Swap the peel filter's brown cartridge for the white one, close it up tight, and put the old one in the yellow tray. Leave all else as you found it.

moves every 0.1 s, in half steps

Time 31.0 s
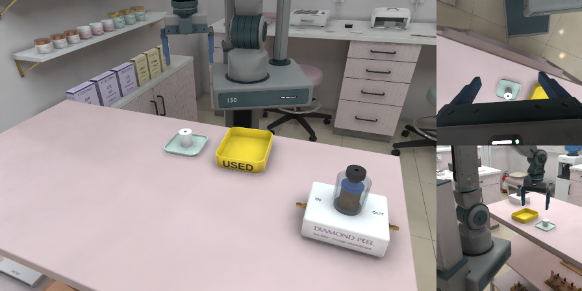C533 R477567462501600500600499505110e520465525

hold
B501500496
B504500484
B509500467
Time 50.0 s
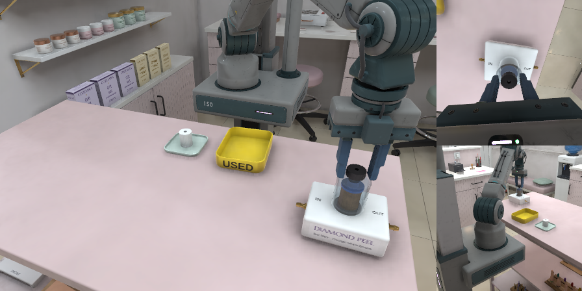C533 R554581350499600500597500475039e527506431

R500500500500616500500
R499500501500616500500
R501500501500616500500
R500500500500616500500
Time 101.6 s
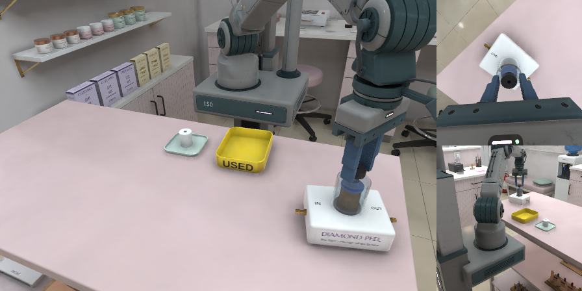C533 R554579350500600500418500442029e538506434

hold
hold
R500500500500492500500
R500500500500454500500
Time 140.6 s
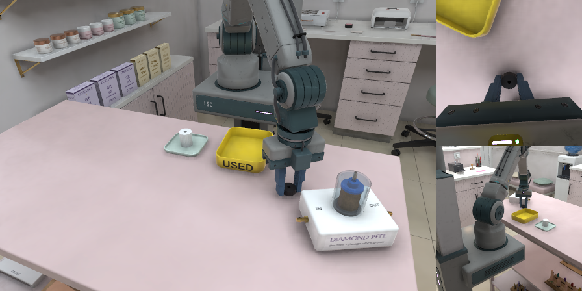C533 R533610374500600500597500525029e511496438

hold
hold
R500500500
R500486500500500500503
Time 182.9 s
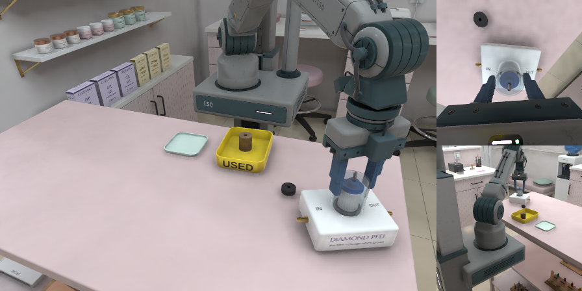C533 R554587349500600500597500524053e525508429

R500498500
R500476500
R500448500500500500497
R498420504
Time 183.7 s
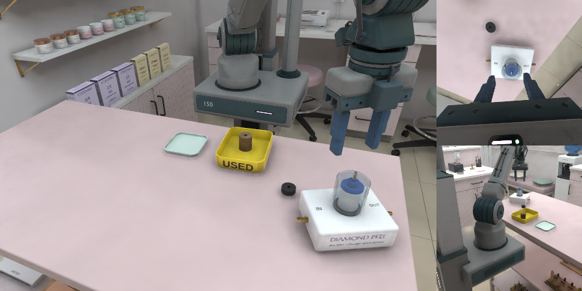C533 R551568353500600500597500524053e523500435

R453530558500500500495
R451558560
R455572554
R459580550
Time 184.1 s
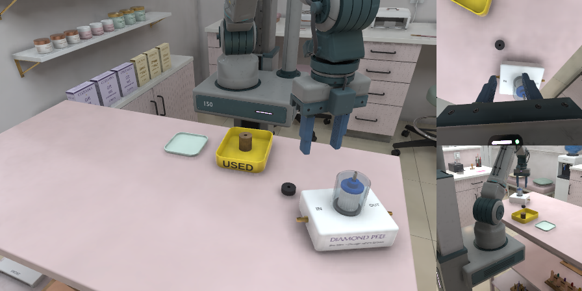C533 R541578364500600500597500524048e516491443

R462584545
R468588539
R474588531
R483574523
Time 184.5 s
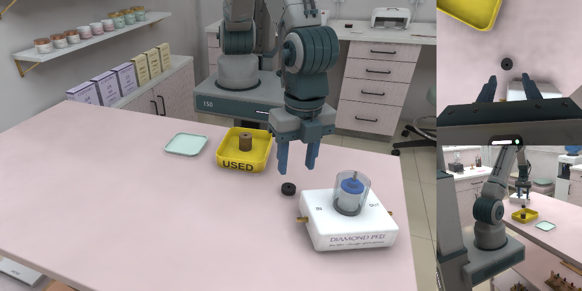C533 R535596372500600500597500524048e514491443

R489554512
R496528504
R499510501
hold
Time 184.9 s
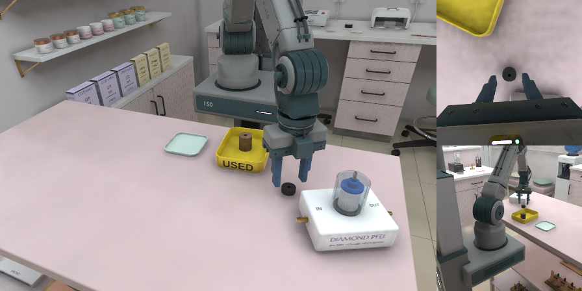C533 R533603374500600500597500524048e513493441

hold
R500514500501498499496
R501528501e492516485
R500534503e494516484
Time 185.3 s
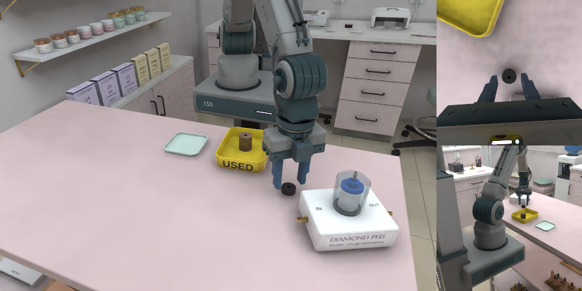C533 R533606374500600500597500525044e513494440

R499528501e499512487
R500516500e502508493
Re500504497
hold
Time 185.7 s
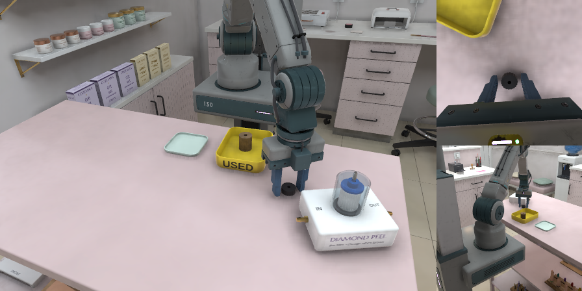C533 R533610374500600500597500525044e512496438

hold
R500500500500500500460
R500498500500498500460
R500482500500480500460
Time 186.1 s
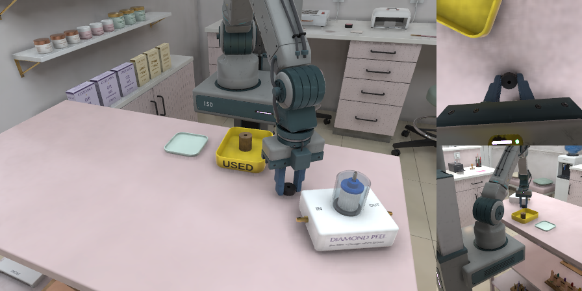C533 R533610374500600500597500525029e512496438

R501462499499454501490
R503440497499424501490
R505426493500402500490
R509420486501390499500
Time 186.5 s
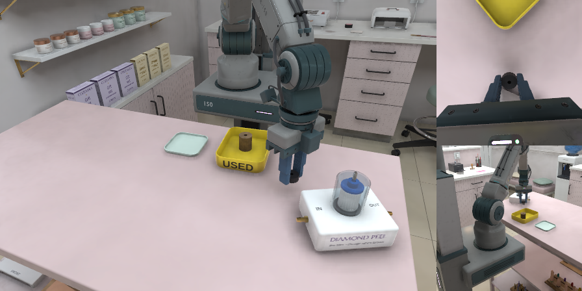C533 R534599374500600500574500568029e508492442

R514420480500388500500
R521426473500386500500
R526430469500386500500
R532438461500388500500
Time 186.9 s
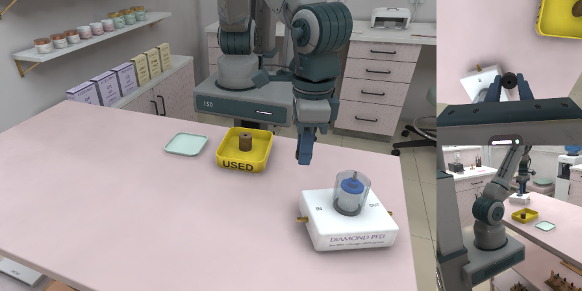C533 R538583369500600501502499600029e503493442

R536444454499388499500
R544458447499386499500
R546468443499386499500
R547484442500388500500
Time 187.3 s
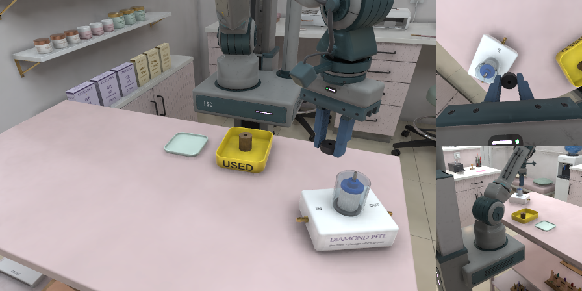C533 R546574358500600500429500571029e504501434

R544498444499388501500
R535512458497386500500
R520518474499394499500
R508512490499432499500
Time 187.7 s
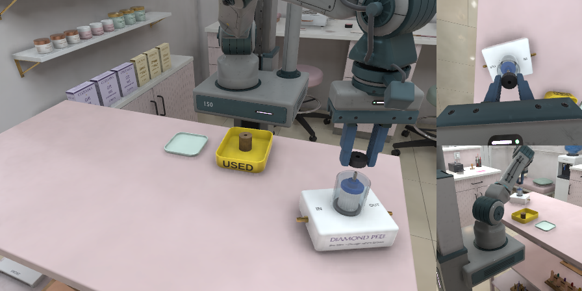C533 R554575349500600500400500500029e510513425

R503506497500472500500
R500500500
hold
hold
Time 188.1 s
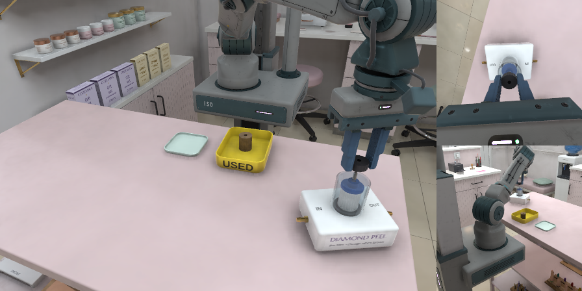C533 R554576349500600501401500487029e510514425

R500502500
R501508501
R500512500
R499512501
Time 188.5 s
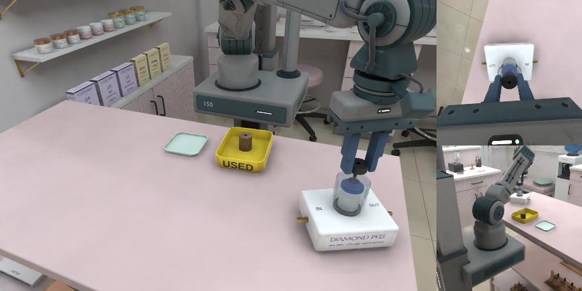C533 R554577349500600500401500488029e510515425

R499510501
R500510500
R500510500
R500510500
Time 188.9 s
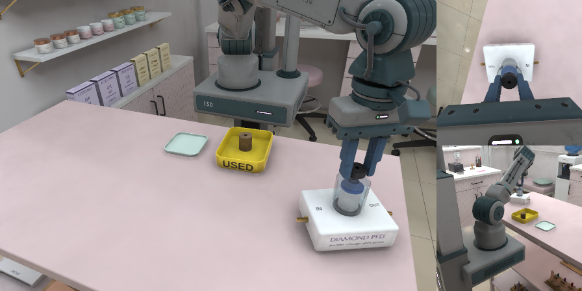C533 R554579349500600501401500488029e509515424

hold
R500502500
hold
hold
R500502500500546500500
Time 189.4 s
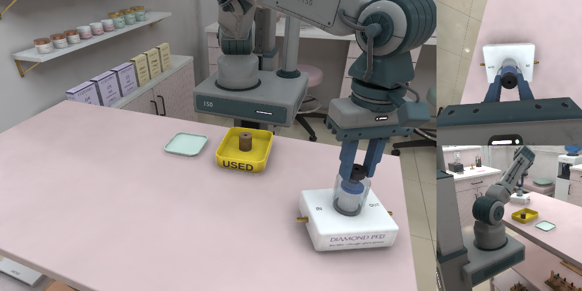C533 R554580349500600500401500488029e509515424

R499502501500592500500
R499502501500616500500e508488506
R499502501500616500500
R499502501500616500500
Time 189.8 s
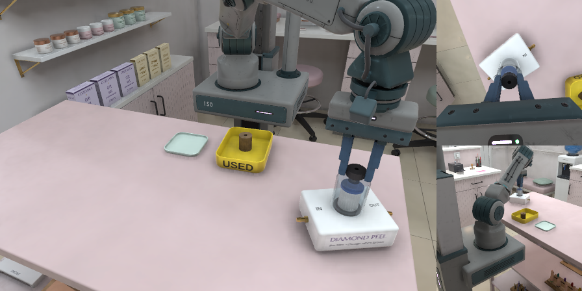C533 R554580349500600500417500556029e511513425

R500502500500616500500
R501502501500616500500
R501502501500616500500
R501502501501616499500
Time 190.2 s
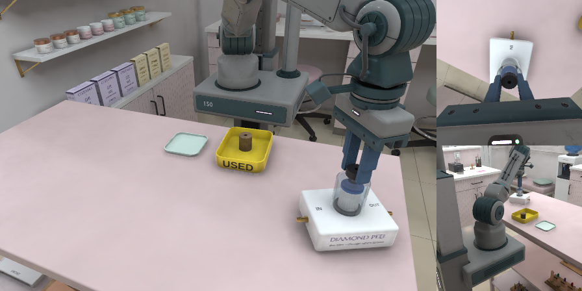C533 R554580349500600500485500599029e515510427

R500502500501616499500
R500502500501616501500
R500502500501616501500
R500502500501616499500
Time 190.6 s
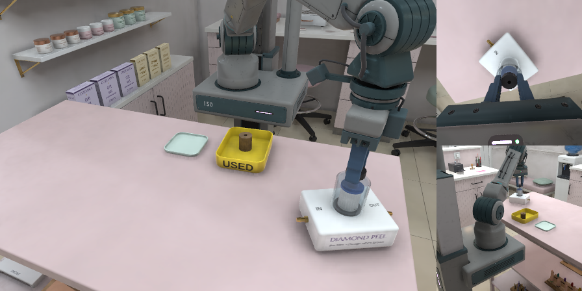C533 R554580349500600500562500578029e519508429

R500502500500616500500
R500502500500616500500e515496502
R500504500500616500500
R501504499500616500500
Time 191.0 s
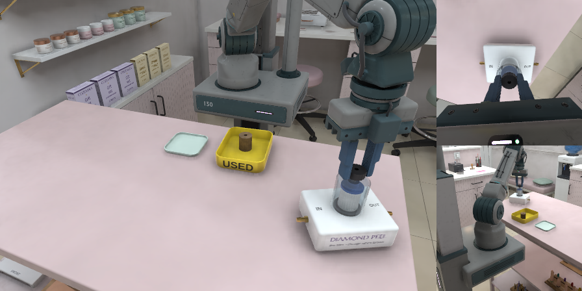C533 R554580350500600500600500507029e523507430

R501504499500616500500
R501504499500616500500
R501504499500616500500
R500504500500616500500
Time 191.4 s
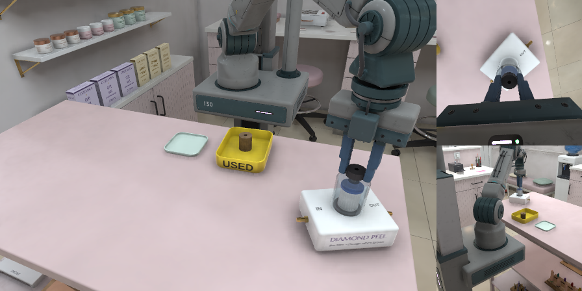C533 R554580349500600500573500432029e528506431

R500504500500616500500
R500504500500616500500
R500504500500618500500
R499504499500618500500
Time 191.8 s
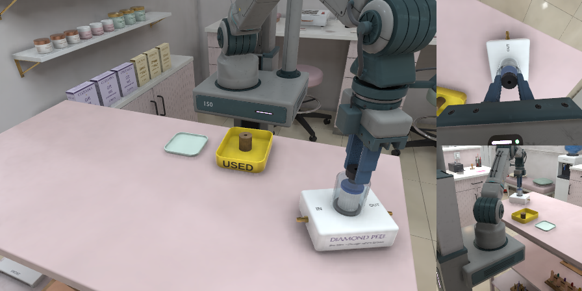C533 R554580349500600500499500400029e533506432

R499504499500616500500
R499504499500616500500
R500504500500608500500
R500504500500570500500
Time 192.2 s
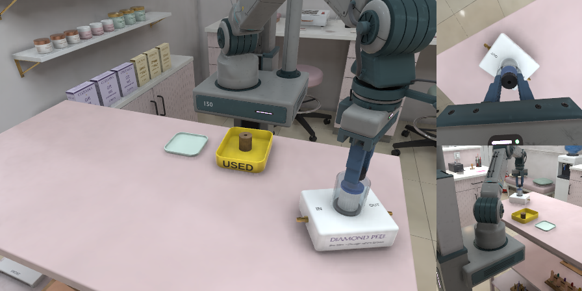C533 R554580349500600500427500432029e537507433

R500504500500528500500
hold
hold
R500500500500500500500
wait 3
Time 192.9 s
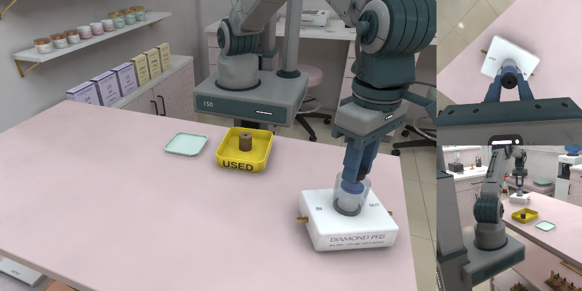C533 R554580349500600500418500442029e538507433

R500500500500500500515
R500500500500500500510
hold
hold
R500500500500496500500
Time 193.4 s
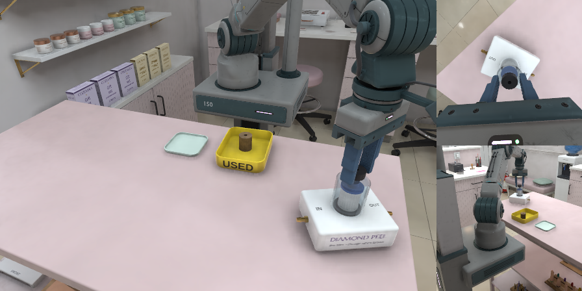C533 R554580349500600500418500442039e538507433

R500502500500462500500
R499504501500418500500
R499502501500390500500
R499500501500384500500
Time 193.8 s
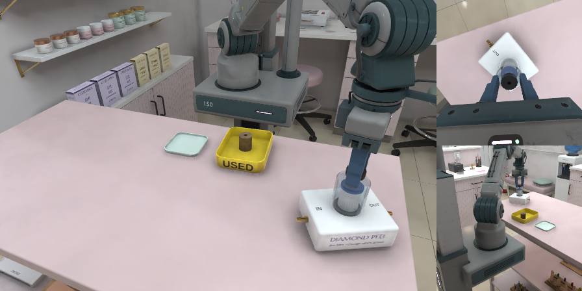C533 R554580349500600500454500411039e535507433

R499500501500384500500
R499500501501384499500
R500500500501384499500
R500500500500384500500
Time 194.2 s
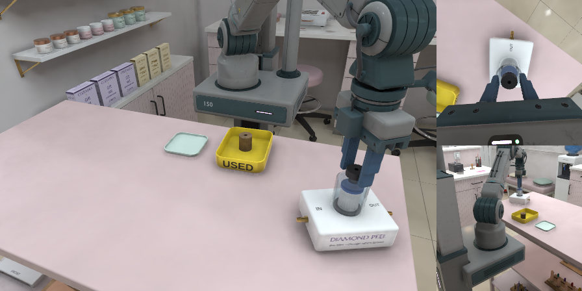C533 R554580349500600500534500406039e531506432

R500500500500384500500
R499498501500384500500
R499500501500384500500
R500498500500384500500
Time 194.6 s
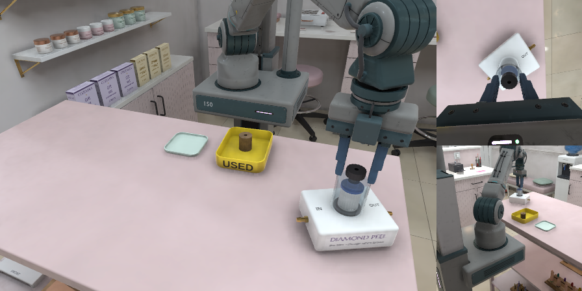C533 R554580349500600500592500462039e527506431

R500498500500384500500
R500500500500384500500
R499500501500384500500
R500500500500384500500
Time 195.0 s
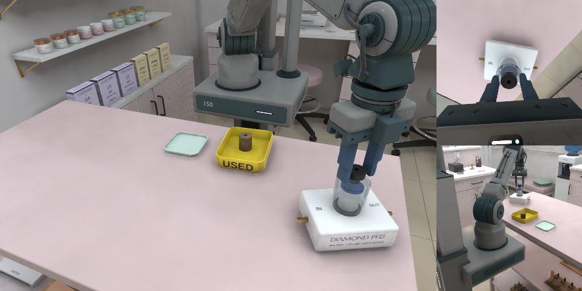C533 R554580349500600500591500542039e522507430

R500500500500384500500
R500500500500384500500
R500498500500384500500
R500500500500384500500
